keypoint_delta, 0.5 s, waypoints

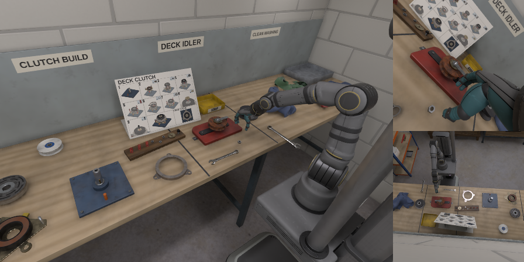R 260 627 886, 0 100 0, -55 0 84, 55, tips 13 7 104, 20 75 105, 5 74 105. Base. Camera 735, 3 61 79, 100 -5 0

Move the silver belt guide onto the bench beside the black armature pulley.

R444480578488499519512499481t500515498i500487500m500487499
